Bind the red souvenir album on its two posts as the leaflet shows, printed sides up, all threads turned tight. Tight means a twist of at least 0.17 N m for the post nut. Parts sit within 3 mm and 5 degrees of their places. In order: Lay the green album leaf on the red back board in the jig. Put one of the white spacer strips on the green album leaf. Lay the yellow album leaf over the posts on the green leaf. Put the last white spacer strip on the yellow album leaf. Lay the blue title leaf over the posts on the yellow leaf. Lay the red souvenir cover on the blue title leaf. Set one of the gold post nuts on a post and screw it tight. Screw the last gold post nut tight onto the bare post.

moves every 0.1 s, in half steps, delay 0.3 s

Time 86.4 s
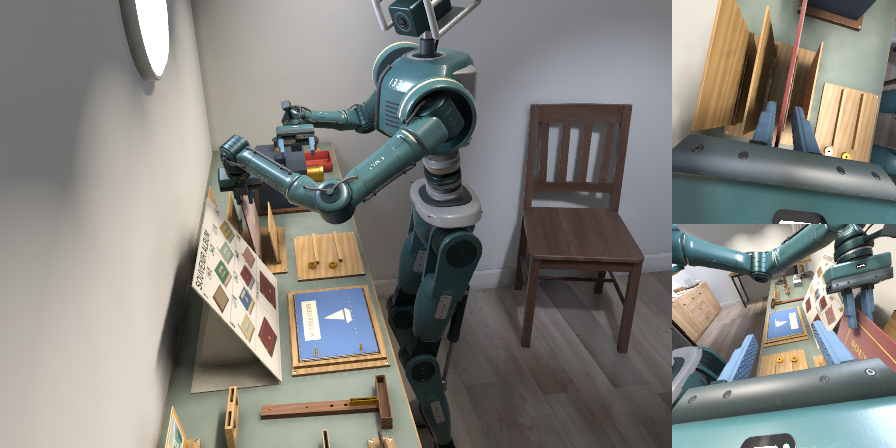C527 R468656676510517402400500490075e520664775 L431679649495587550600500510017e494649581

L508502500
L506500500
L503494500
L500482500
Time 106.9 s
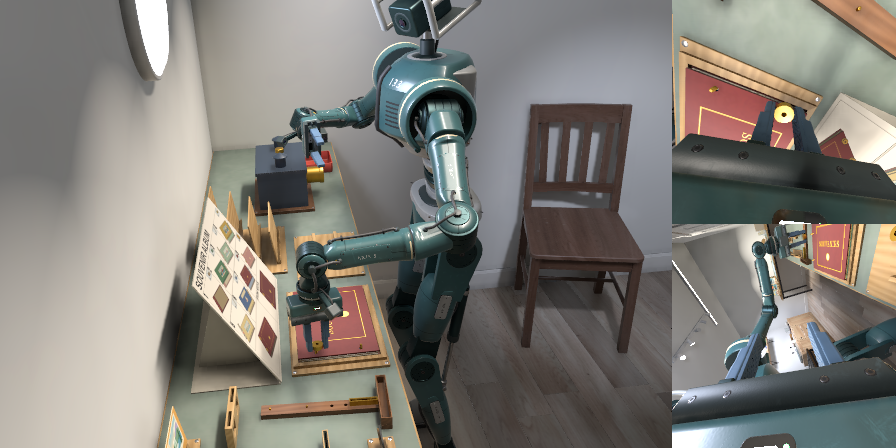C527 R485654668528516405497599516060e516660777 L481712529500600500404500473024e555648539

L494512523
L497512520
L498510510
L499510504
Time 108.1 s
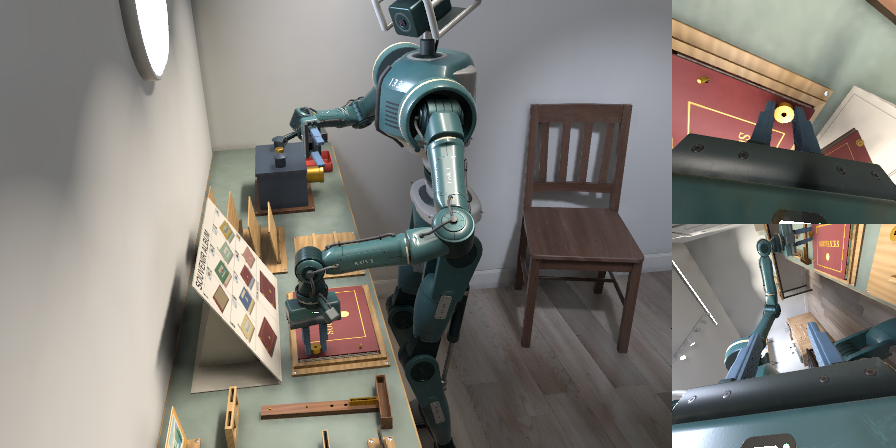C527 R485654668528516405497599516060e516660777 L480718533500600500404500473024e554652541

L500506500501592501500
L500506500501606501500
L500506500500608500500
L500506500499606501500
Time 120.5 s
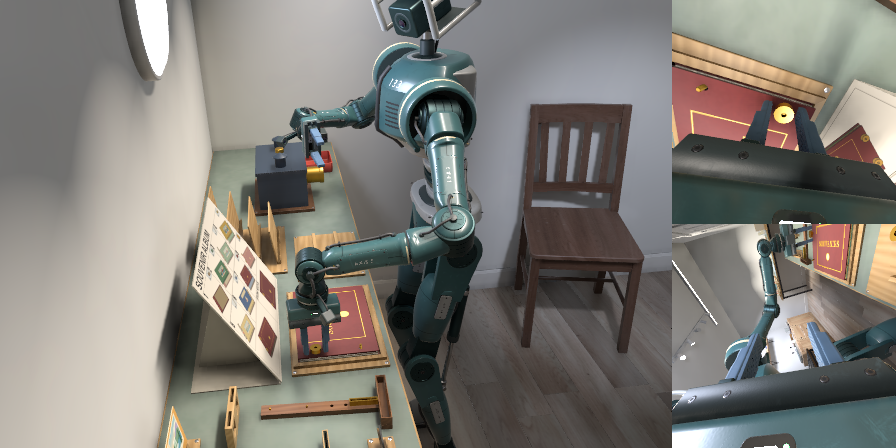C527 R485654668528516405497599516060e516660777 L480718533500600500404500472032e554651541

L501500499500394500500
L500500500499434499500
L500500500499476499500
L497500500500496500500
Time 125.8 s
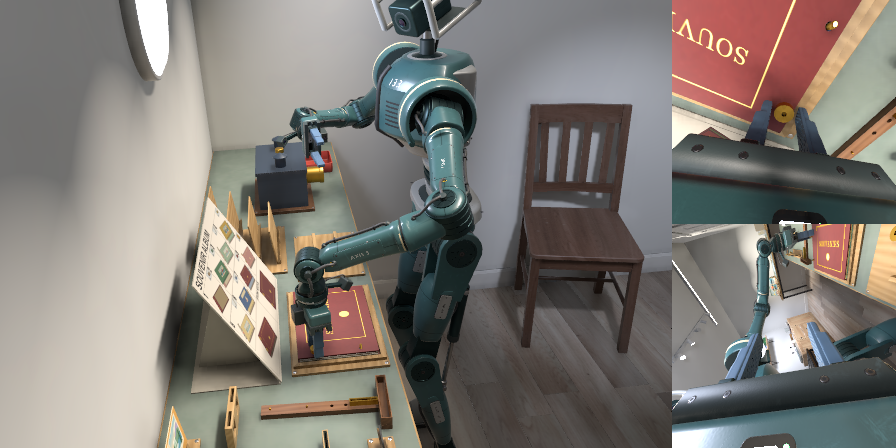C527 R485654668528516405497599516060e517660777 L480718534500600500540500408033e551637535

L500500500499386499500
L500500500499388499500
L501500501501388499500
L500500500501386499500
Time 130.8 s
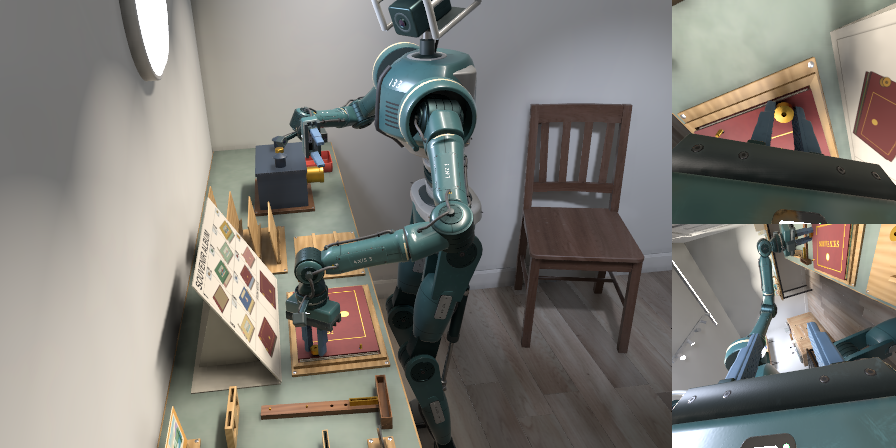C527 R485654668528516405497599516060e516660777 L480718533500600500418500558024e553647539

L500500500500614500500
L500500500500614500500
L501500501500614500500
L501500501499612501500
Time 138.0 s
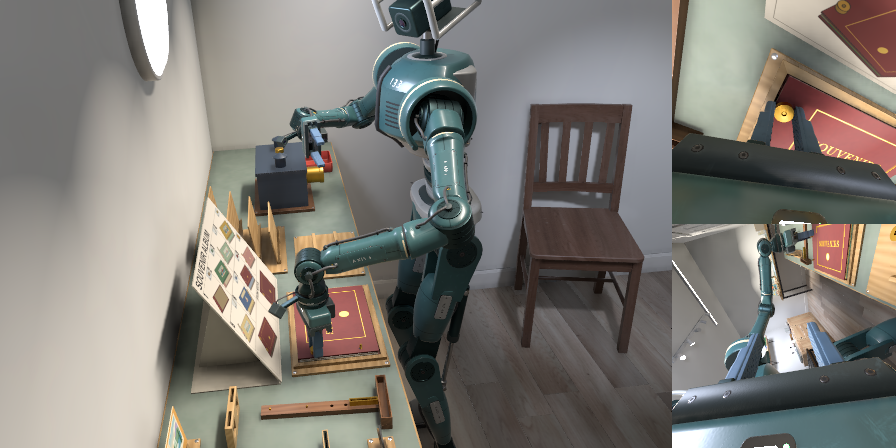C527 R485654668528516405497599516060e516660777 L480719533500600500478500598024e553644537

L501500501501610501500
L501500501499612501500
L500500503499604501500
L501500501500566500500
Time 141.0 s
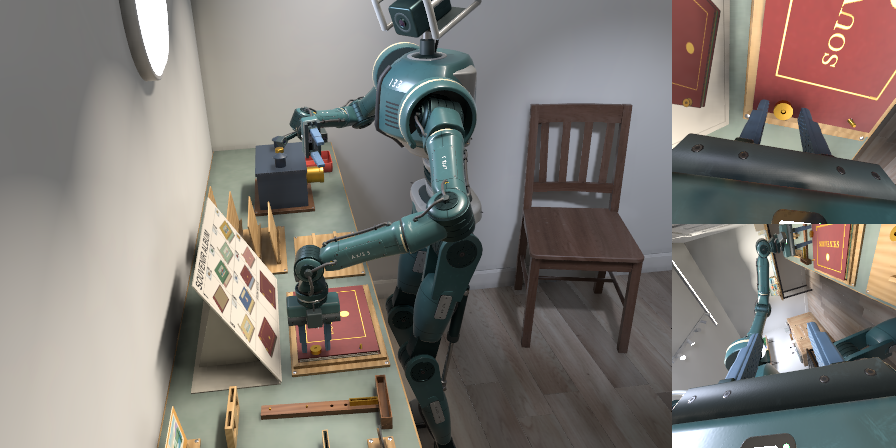C527 R485654668528516405497599516060e516660777 L480716534500600500599500510040e552639535

L512486561500466500500
L513490568501464499500
L514490570501462499500
L514490570500460500500
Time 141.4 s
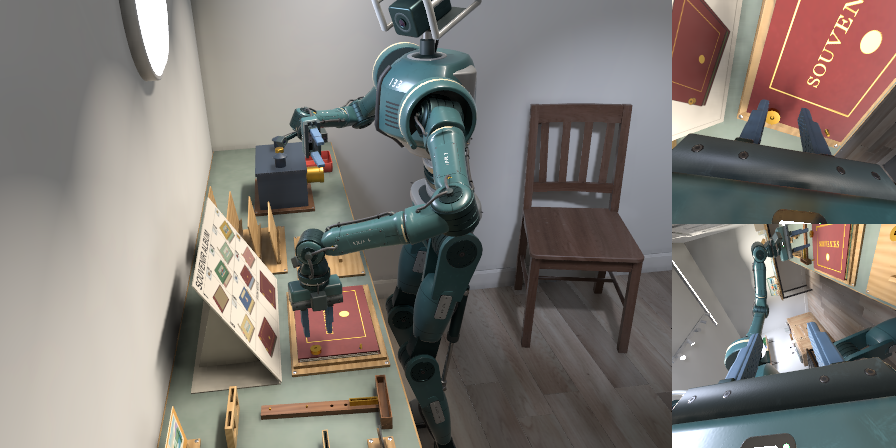C527 R485654668528516405497599516060e516660777 L482711542500600500596500527040e553635534

L513492568500460500500
L510492568501462499500
L507494571501462499500
L501494571500460500500
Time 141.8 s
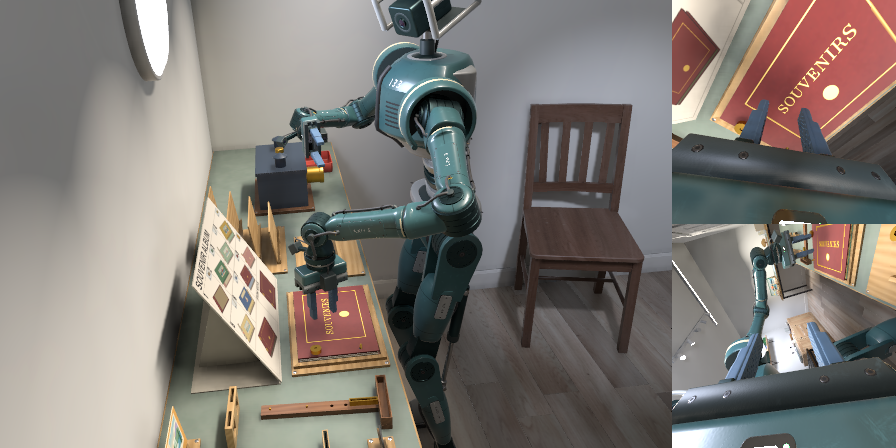C527 R485654668528516405497599516060e516660777 L485709557500600500585501553040e554635534

L499496571500460500500
L496496571501462499500
L494498569501462499500
L492498569500462500500
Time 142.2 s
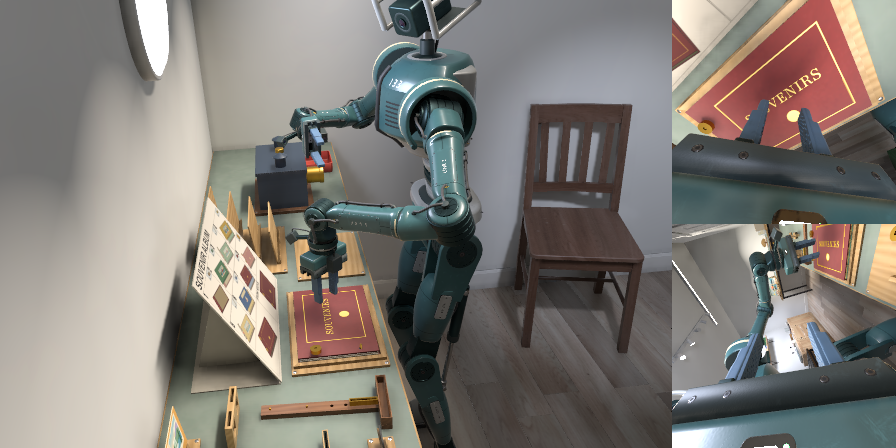C527 R485654668528516405497599516060e516660777 L486708572500600500567500575040e552642537

L493498571500462500500
L493498571500460500500
L494500569500460500500
L492500569500462500500
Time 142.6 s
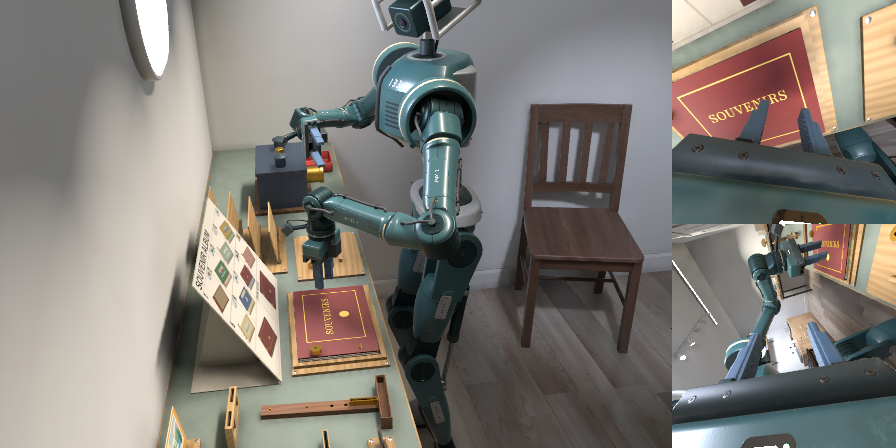C527 R485654668528516405497599516060e516660777 L484707588500600500543500590040e546653543

L492502569501462499500
L487506568501462499500e460530545
L486512566500462500500e458522543
L483516566500462500500e462524547
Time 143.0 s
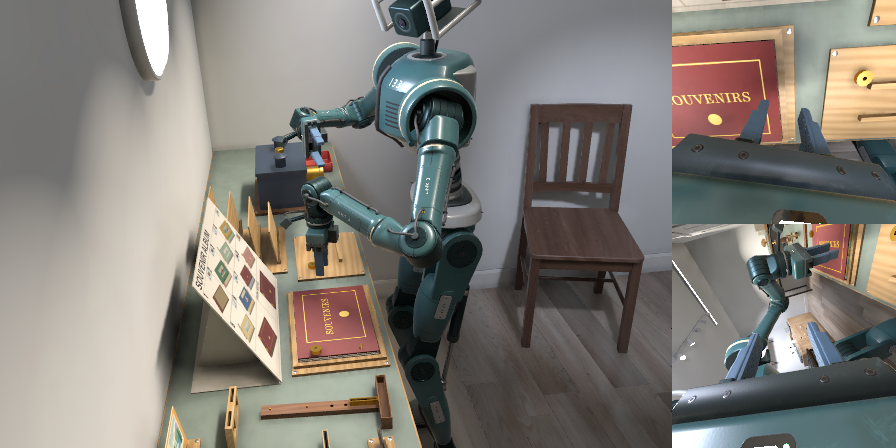C527 R485654668528516405497599516060e516660777 L483707603500600500515500599040e539664553

L483520566500462500500e461520546
L482520565500462500500e465518547
L480518560500462500500e474522553
L483516555500466500500
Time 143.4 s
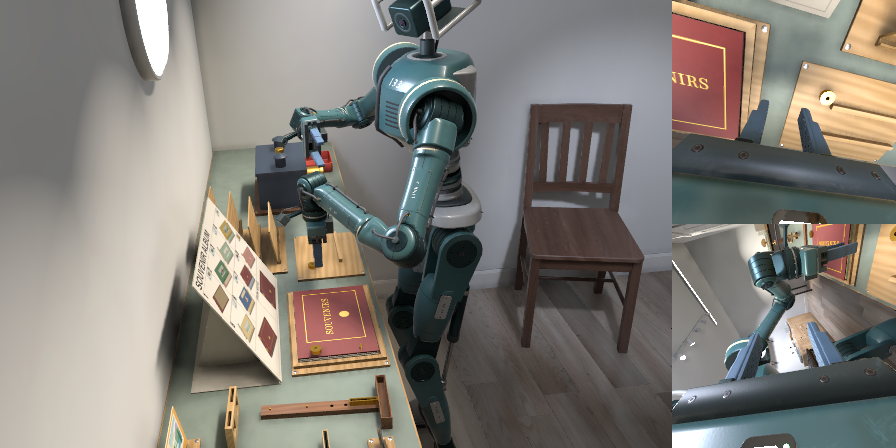C527 R485654668528516405497599516060e516660777 L479710617500600500487500599040e531670563

L489514544500476500500
L492508530501484501500
L495504515501490501500
hold
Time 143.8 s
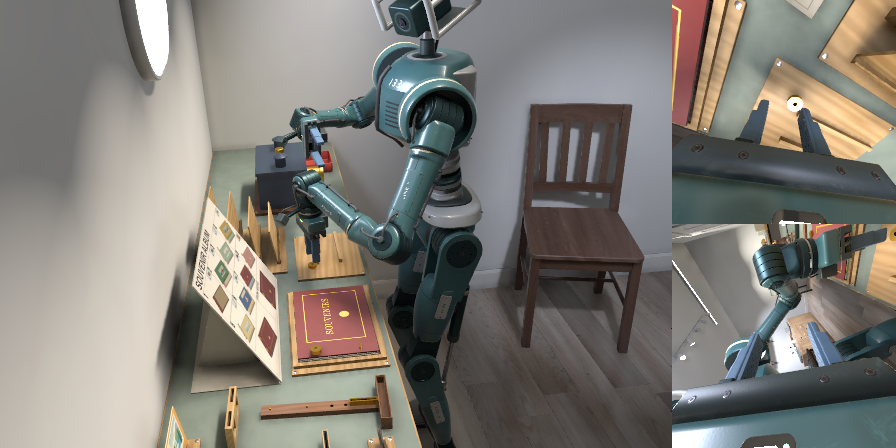C527 R485654668528516405497599516060e517660777 L476714630500600500462501593040e525675574

hold
hold
L500506500500500500496
L500514500
L500522500
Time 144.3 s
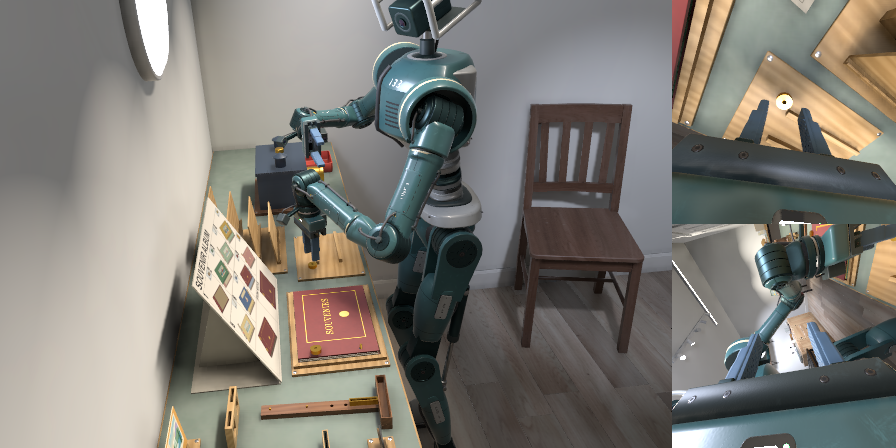C527 R485654668528516405497599516060e517660777 L475714633500600500456500590040e524676578

L500528500
L500530500
L500526500
L500518500
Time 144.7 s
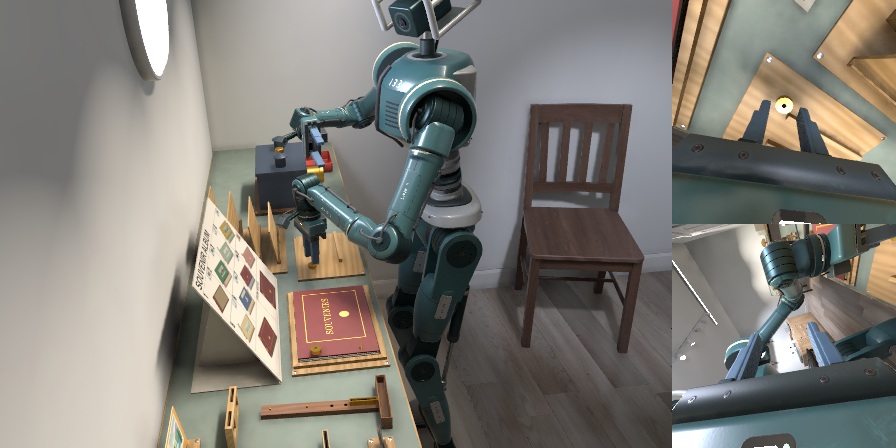C527 R485654668528516405497599516060e517660777 L475718633500600500456500590036e525677578

L500512500
hold
hold
hold
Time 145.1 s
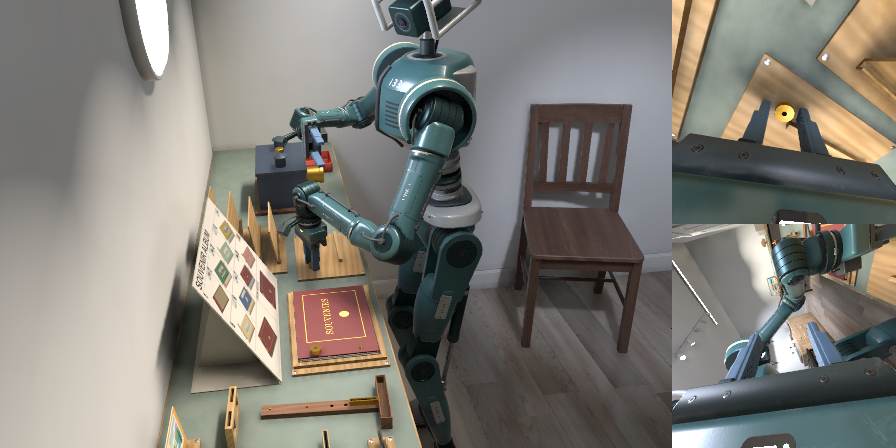C527 R485654668528516405497599516060e517660777 L475723633500600500457500590036e526678578

L501500501501500499464
hold
L500500500500500500500
hold
hold
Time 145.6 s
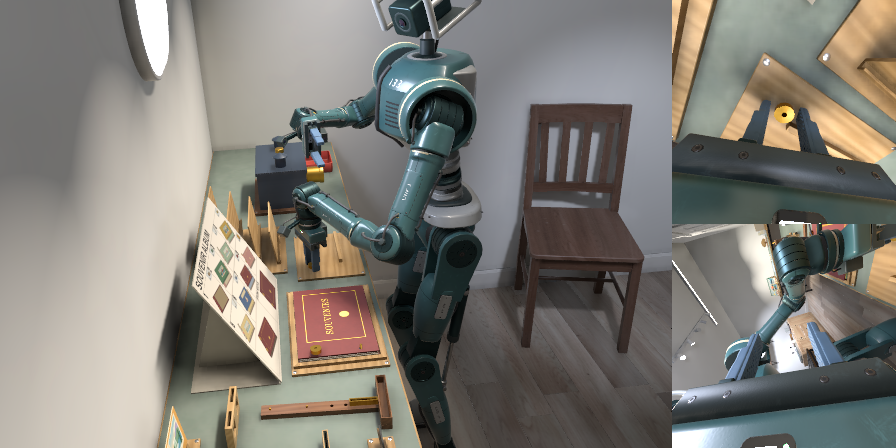C527 R485654668528516405497599516060e517660777 L475723633500600500456500590031e526678578

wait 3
L500496500
L500490500
L500480497500496500500
L500470492500492500500
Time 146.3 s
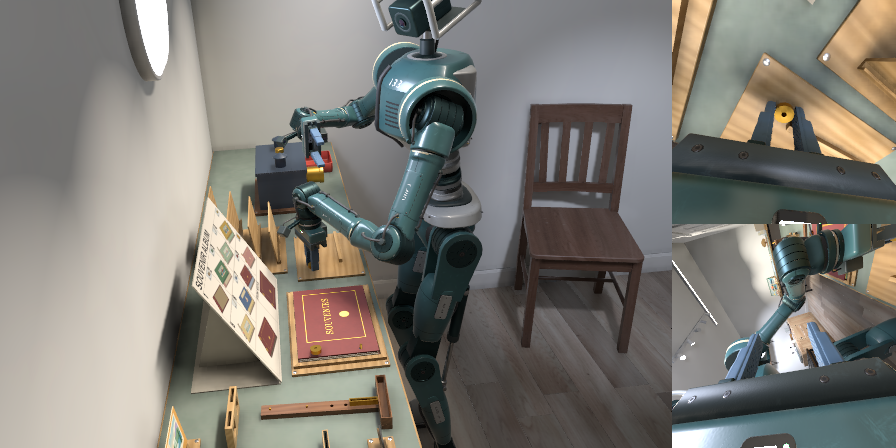C527 R485654668528516405497599516060e517660777 L475723633500600500457500590024e526678578

L505462479500484500500
L506460463500476500500e506490472
L514466445500470500500e512478449
L518474430499466499500e525474440
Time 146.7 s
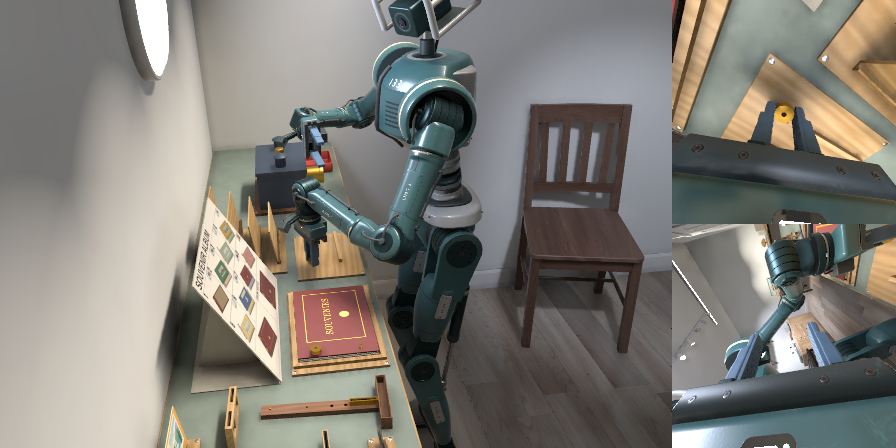C527 R485654668528516405497599516060e517660777 L475718632500600500453500588024e526677578

L521482421499462499500e541478441
L521488416500462500500
L524490413500464500500
L526492409500464500500
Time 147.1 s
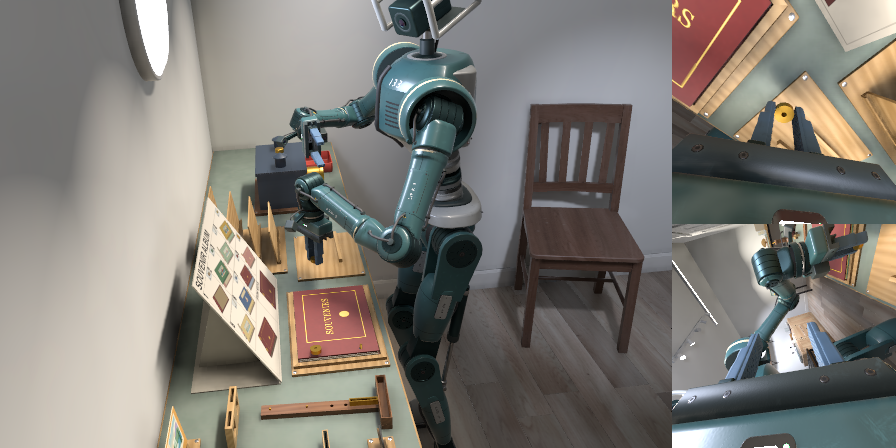C527 R485654668528516405497599516060e516660777 L478711619500600500434500575024e529674568

L529496406499464499500
L530500402499464499500
L533502399500464500500
L534504397500464500500
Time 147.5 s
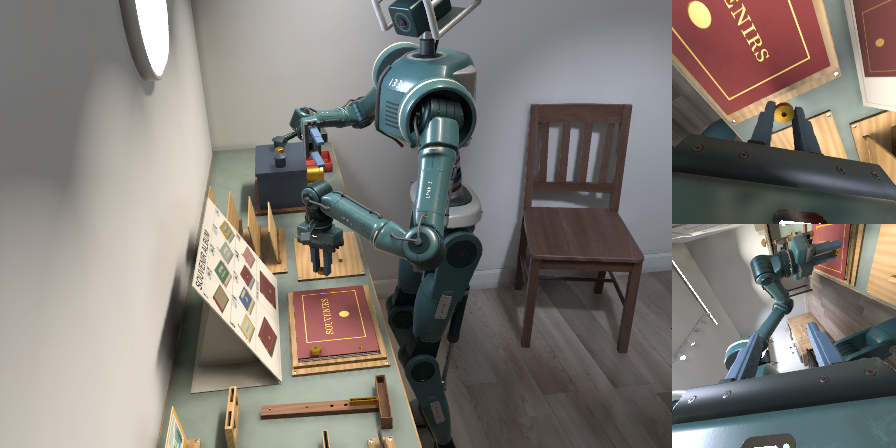C527 R485654668528516405497599516060e517660777 L484709600500600501415499553024e542668556

L534506397499464499500
L533506399499464499500
L532506397500464500500e561450477
L533504396500464500500e558460488
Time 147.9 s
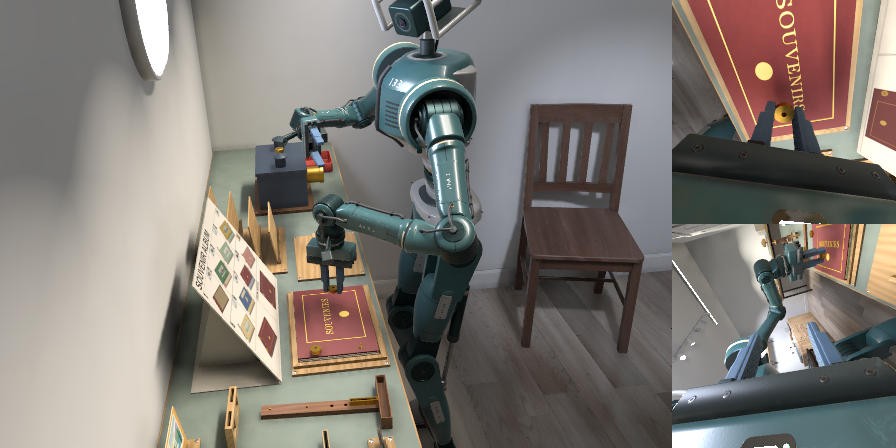C527 R485654668528516405497599516060e517660777 L491710578500600501404500529024e557658545

L534504397499464499500
L533504396497464500500
L530506402499466501500
L528506414500470500500
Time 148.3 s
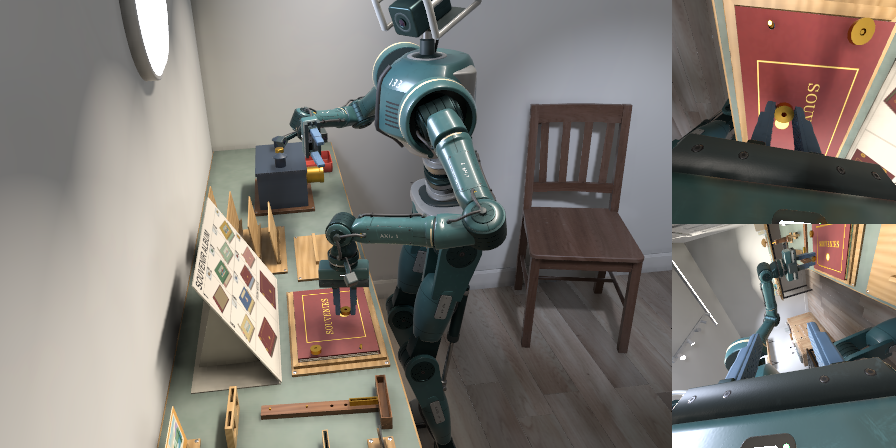C527 R485654668528516405497599516060e517660777 L498711556500600501400500502024e570647540

L522504434499478499500
L515502455499484499500
L506500475
hold
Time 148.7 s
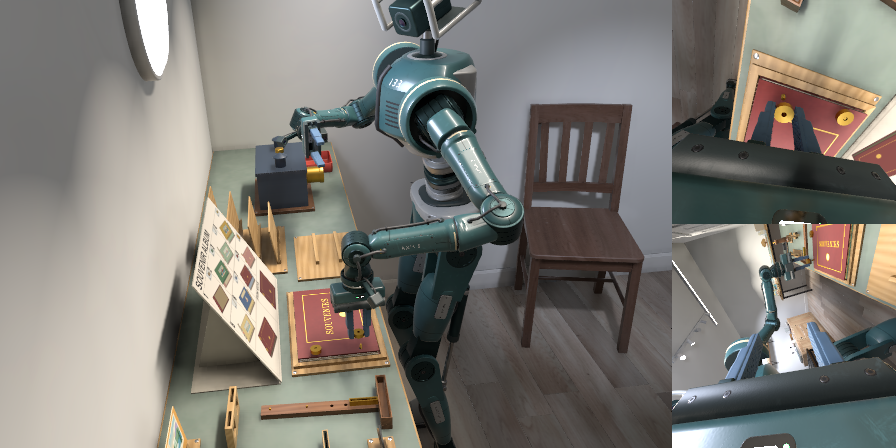C527 R485654668528516405497599516060e517660777 L505712536500600501402500478024e578645542

hold
L500500500
hold
L500502503500498500500
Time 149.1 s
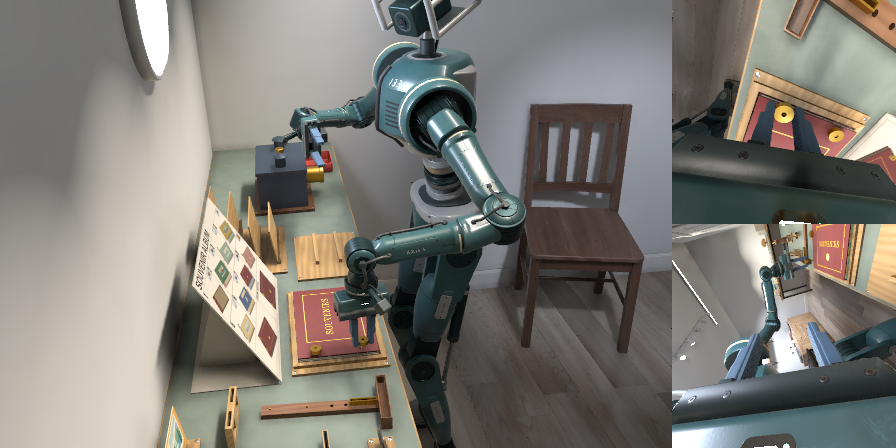C527 R485654668528516405497599516060e517660777 L506712531500600500404500473024e580646542

L498504507
L497508514
L495512521
L495514521
L497512514
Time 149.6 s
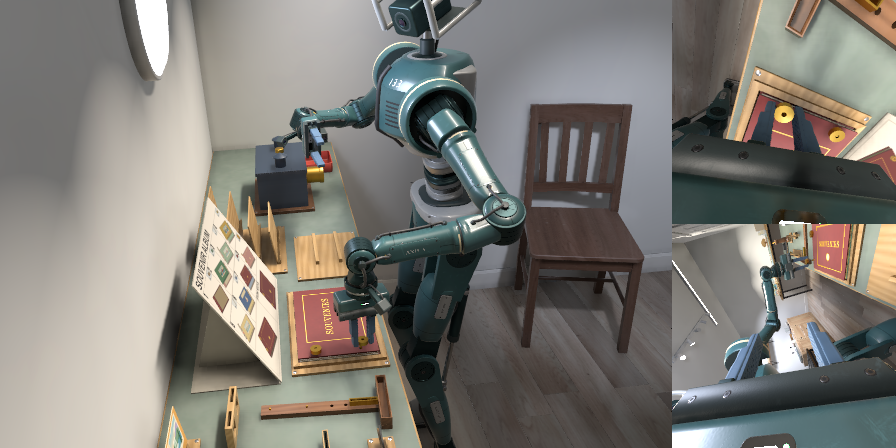C527 R485654668528516405497599516060e517660777 L506713532500600500404500473024e580646542

L498510507
L500508503
L501510501
L500512500
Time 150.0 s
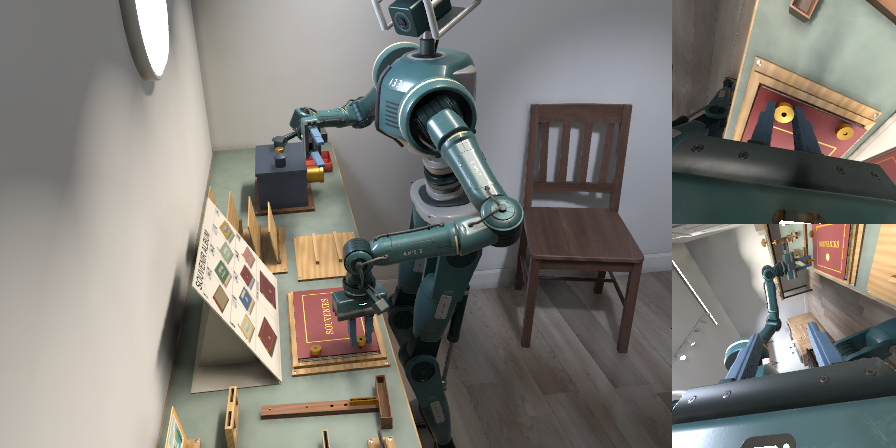C527 R485654668528516405497599516060e517660777 L505716536500600500404500473024e579647543

L499512499
L500508500
L500508500500508500500e497492494
L500508500500524500500
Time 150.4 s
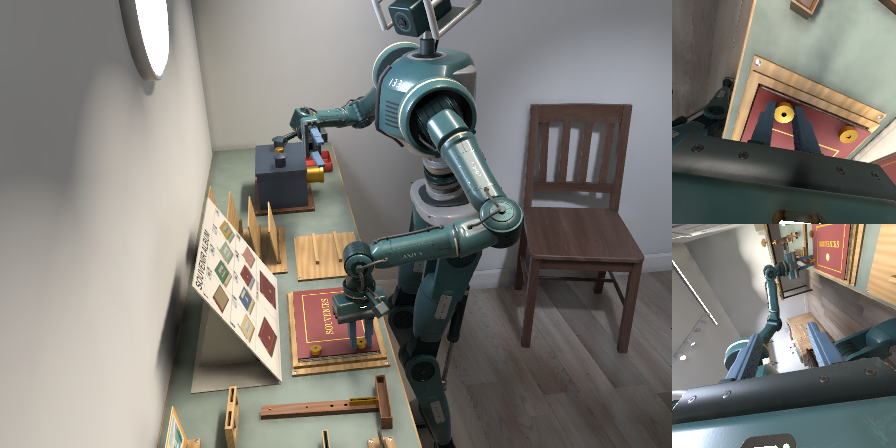C527 R485654668528516405497599516060e517660777 L505718536500600500404500473024e579648543

L500508500500550500500
L500508500500582500500
L500508500501602501500
L500508500501608501500
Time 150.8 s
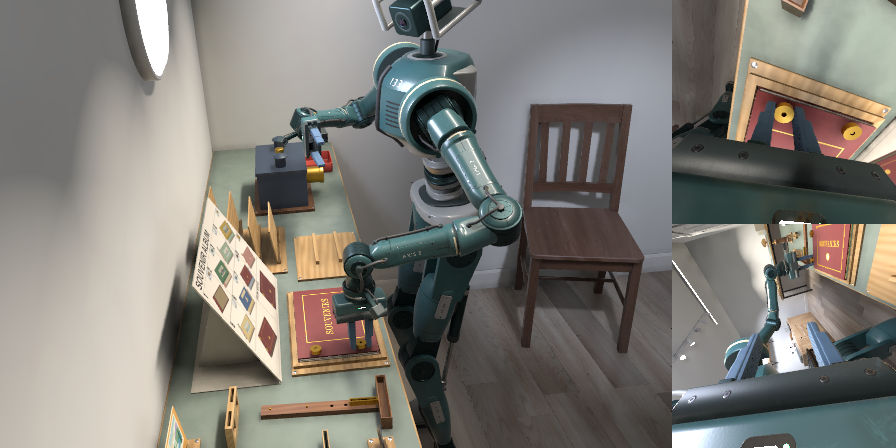C527 R485654668528516405497599516060e517660777 L505718536500600500401500485024e578646542

L500508500500610500500e488462481
L501508501500610500500e485460481
L501508501500610500500e485462484
L501508501501610501500
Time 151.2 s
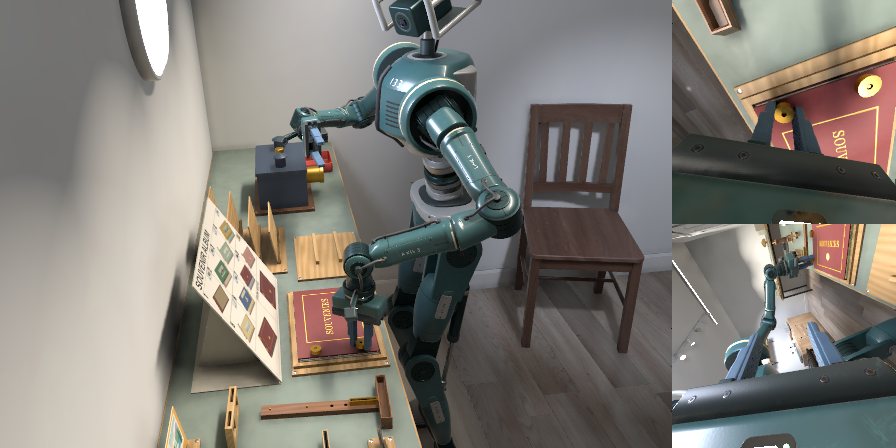C527 R485654668528516405497599516060e517660777 L505718536500600500416500554024e577640539

L501508501501610501500
L500508503500610500500
L500508503500610500500
L500508503500610500500e483474491
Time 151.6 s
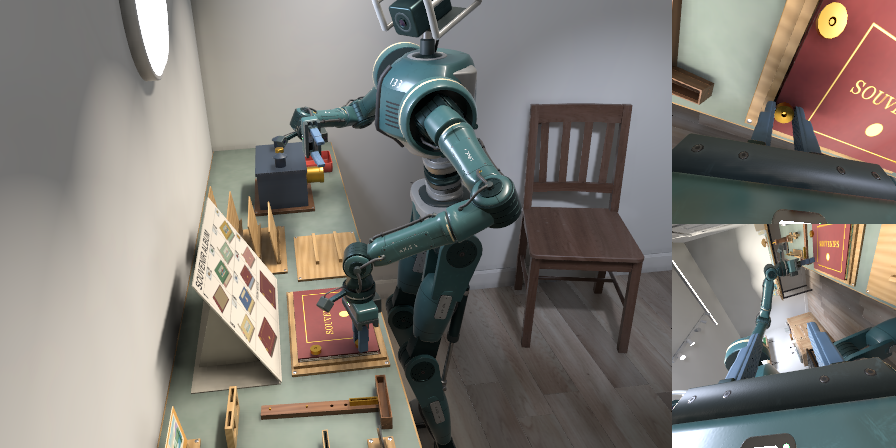C527 R485654668528516405497599516060e516660777 L505718536500600500481500598024e574632535

L500508503501610501500e485476493
L500508503501610501500
L501506501501610501500e497500500
L501506501500608500500
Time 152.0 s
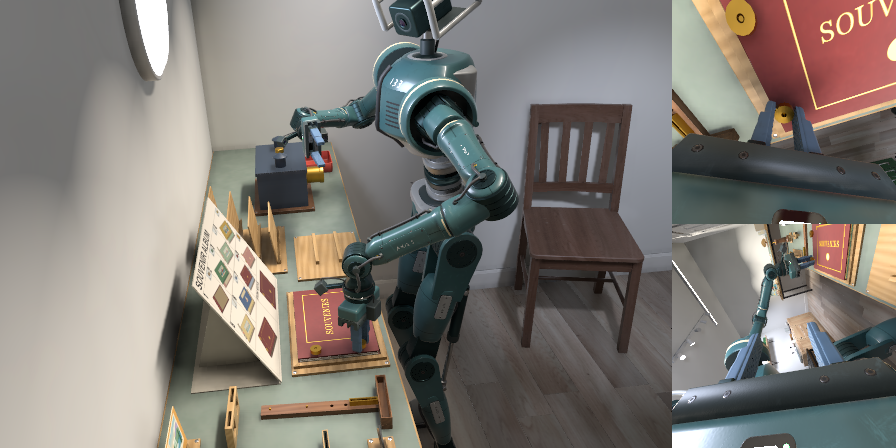C527 R485654668528516405497599516060e516660777 L505718536500600499557500582024e571627534

L500506503500610500500
L500506503501610501500e501504501
Re503504497 L500506503501610501500
L501506501501610501500
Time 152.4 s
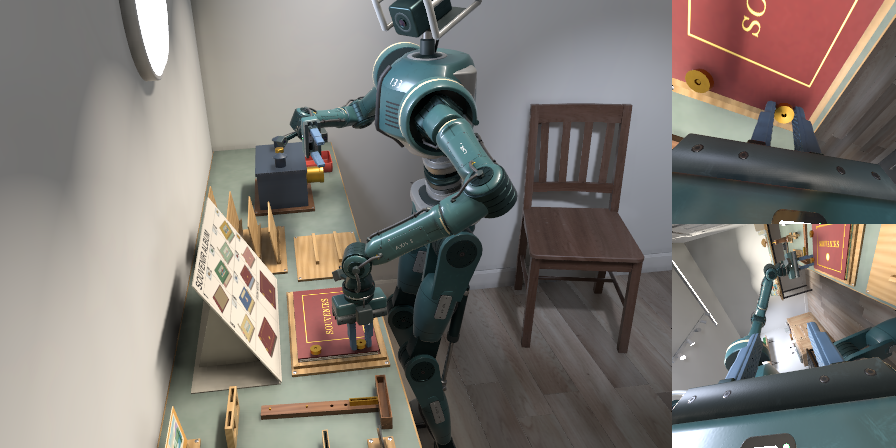C527 R485654668528516405497599516060e517660777 L505718536500600499599500517024e570625533

L501506501501610501500e501506501
L501506501500610500500
L500506503501610501500
L500506503501610501500
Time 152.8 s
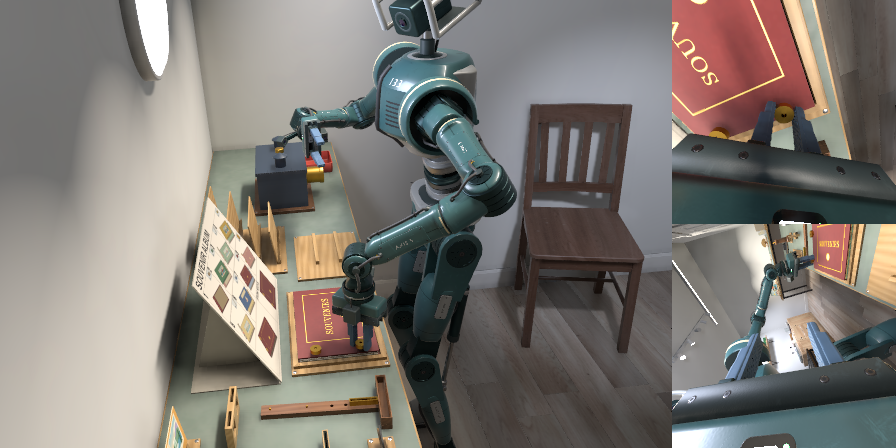C527 R485654668528516405497599516060e517660777 L505718536500600499580500440024e569625533

L500506503501586501500
L500506503500544500500
hold
hold
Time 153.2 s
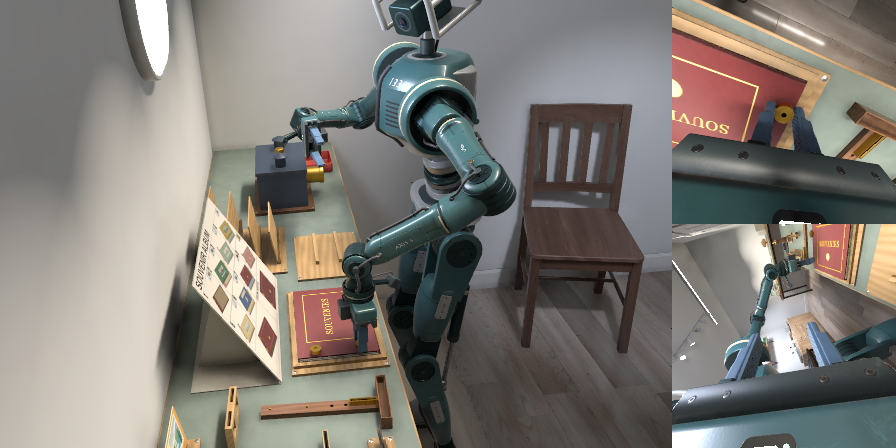C527 R485654668528516405497599516060e517660777 L505718536500600499515499401024e569624533

L501506501503486500510
L501504501503464500509
L500500500500432500500
L500498500500404500500
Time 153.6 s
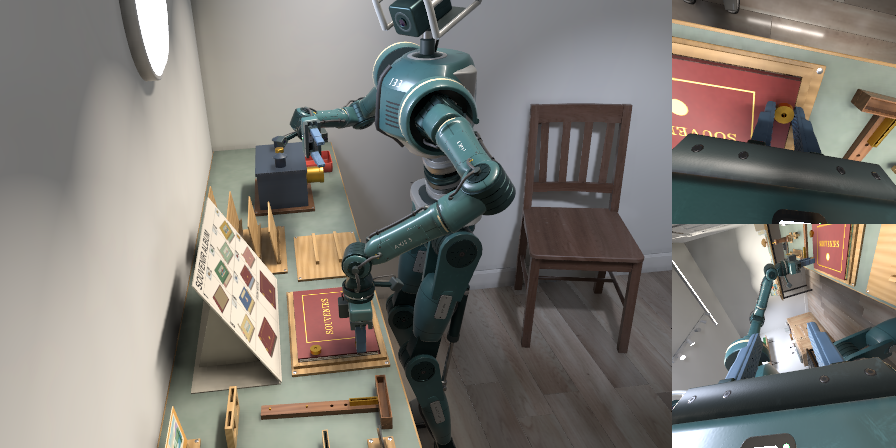C527 R485654668528516405497599516060e517660777 L505718536500600499505499400024e568623533

L501500501500390500500
L500500500499386499500e507516504
L500500500500386497500
L499500499500388500500
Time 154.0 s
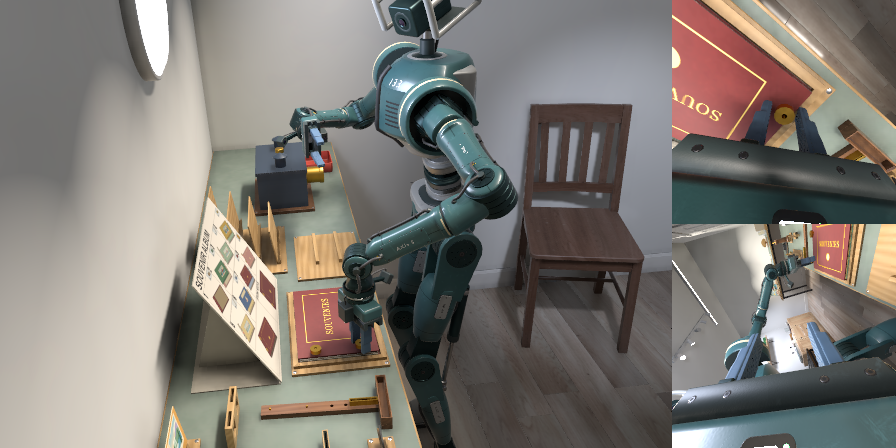C527 R485654668528516405497599516060e517660777 L505719536500600500557500418033e570626533

L501500499500388500500
L500500500500388500500
L500500500500386500500
L500500500501386499500
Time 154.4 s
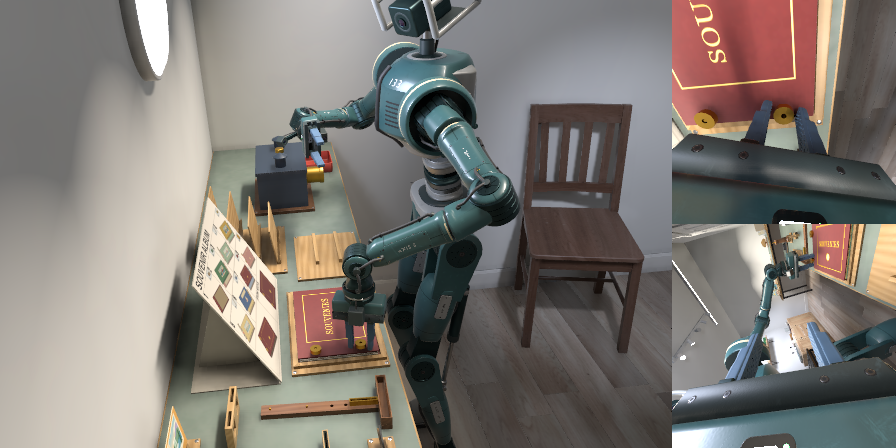C527 R485654668528516405497599516060e517660777 L505719536500600500599500488033e573631535

L500500500501388499500
L499500499499388499500
L500500500499386499500e510532516
L500500500500386500500
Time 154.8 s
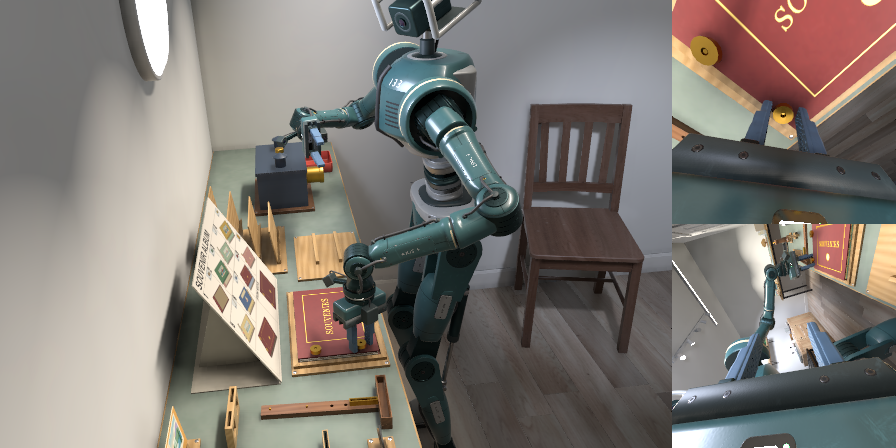C527 R485654668528516405497599516060e517660777 L505719536500600500576500565033e576638538

L500500500500388500500
L500500497500388500500
L501500499500388500500
L500500500501386499500
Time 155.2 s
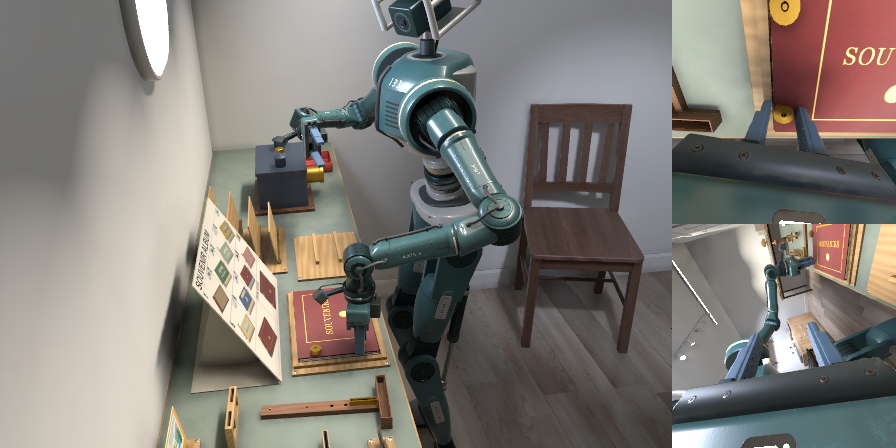C527 R485654668528516405497599516060e517660777 L505719536500600500502500600033e578646541

L500500500501386499500
L500502500500388500500
L500500500500388500500
L500500500500388500500
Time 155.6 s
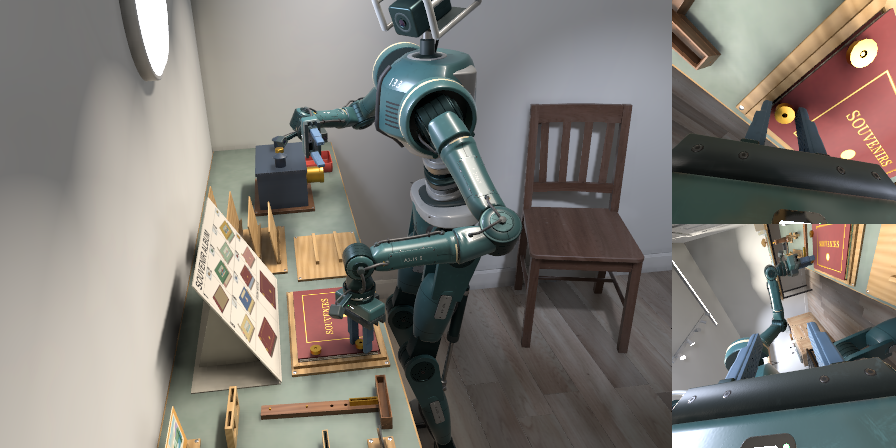C527 R485654668528516405497599516060e517660777 L505719536500600500427500568033e579655547

L500500497500388500500
L500500497500386500500
L500500500500386500500
L500500500500388500500
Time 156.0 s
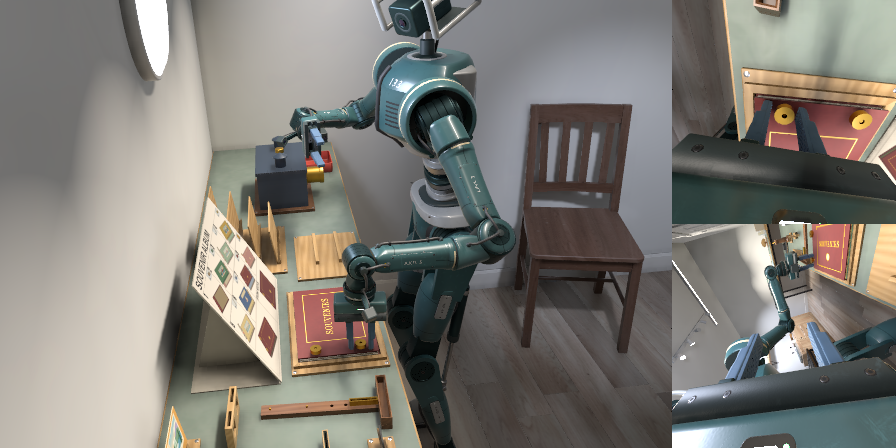C527 R485654668528516405497599516060e517660777 L505719536500600500400500492033e578665556

L501500499500388500500e474538545
L501500499500394500500
L500500500500432500500
hold
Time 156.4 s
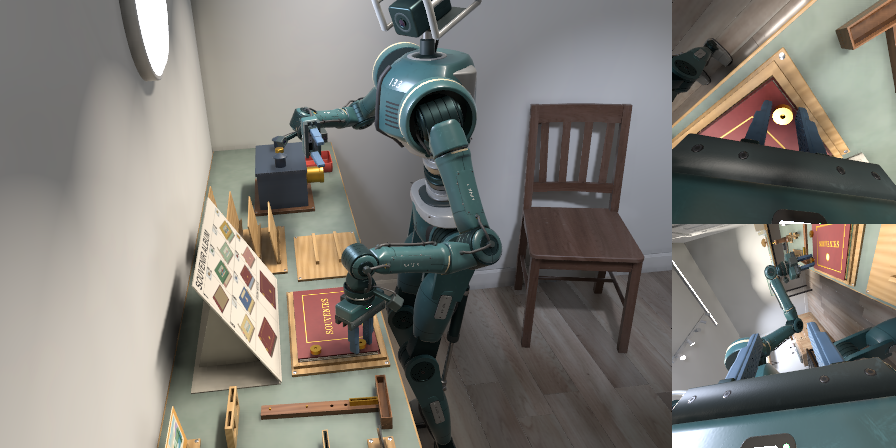C527 R485654668528516405497599516060e517660777 L505719536499600500439500421033e573675566

hold
hold
L500502500500516500468
L500500500500536500500
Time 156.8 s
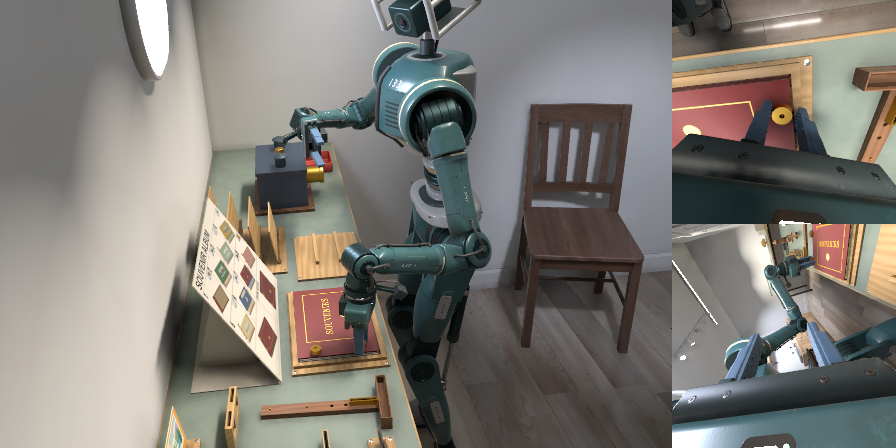C527 R485654668528516405497599516060e517660777 L505719536499600500475500403033e569680572

L500500500499568499500
L499500499499596499500e528462451
L499500499500612500500
L499500499500614500500
